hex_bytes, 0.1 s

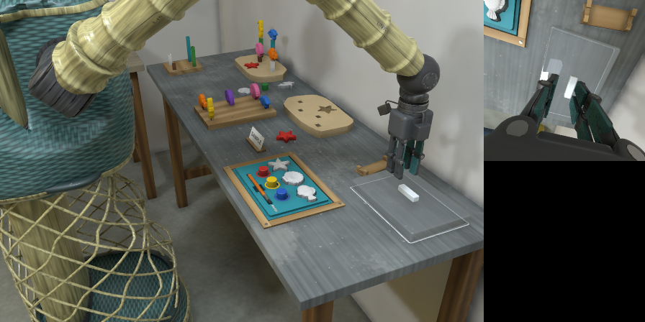R 363 602 950, 0 100 0, 93 0 37, 32. Base. Camera 1497, -2 52 86, 100 4 0

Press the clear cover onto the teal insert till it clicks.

7E2827847800800800B68800800800
